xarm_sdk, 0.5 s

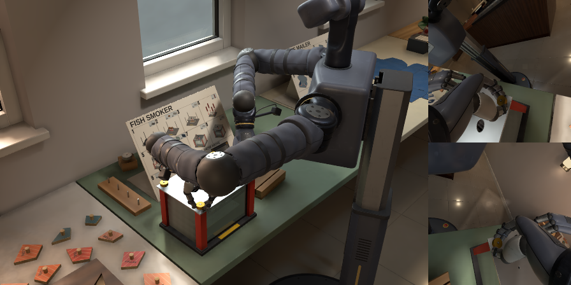R 264 109 185, 0 -1 -100, -36 93 0, 18, tips 15 30 124, 24 62 126, 6 63 125, -10 41 58, -22 40 53. L 352 311 185, 0 -1 -100, 93 37 0, 18, tips 16 -30 124, 24 -63 125, 6 -62 125, -10 -40 58, -21 -40 53. Base. Camera -74 1307 1062, 30 -79 -53, -94 -35 -1
right.set_servo_cartesian([264.1, 109.0, 184.8, -179.8, -0.3, -158.6])
right.set_gripper_position(156)
right.move_thumb(15.2, 29.9, 124.3)
right.move_index(23.8, 62.0, 125.8)
right.move_middle(6.2, 63.0, 125.4)
right.move_ring(-9.9, 41.0, 57.9)
right.move_little(-21.6, 40.5, 52.6)
left.set_servo_cartesian([352.4, 311.3, 184.6, -180.0, 0.3, 111.8])
left.set_gripper_position(156)
left.move_thumb(16.4, -30.0, 124.2)
left.move_index(23.7, -63.1, 125.0)
left.move_middle(6.0, -62.2, 125.2)
left.move_ring(-10.1, -40.1, 57.7)
left.move_little(-21.4, -39.6, 52.7)
base.move(0.0, 0.0, 0.0)

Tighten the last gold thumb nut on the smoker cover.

right.set_servo_cartesian([264.1, 109.7, 184.4, -180.0, 0.0, -210.2])
right.set_gripper_position(24)
right.move_thumb(16.9, 43.3, 120.6)
right.move_index(22.1, 52.7, 123.0)
right.move_middle(5.5, 54.6, 121.9)
right.move_ring(-9.9, 42.7, 55.8)
right.move_little(-21.5, 41.4, 50.7)
left.set_servo_cartesian([352.3, 310.5, 184.3, -180.1, 0.0, 60.2])
left.set_gripper_position(26)
left.move_thumb(14.5, -44.0, 120.2)
left.move_index(22.7, -57.8, 123.4)
left.move_middle(6.0, -55.7, 122.3)
left.move_ring(-10.0, -42.0, 55.8)
left.move_little(-21.2, -40.5, 51.0)
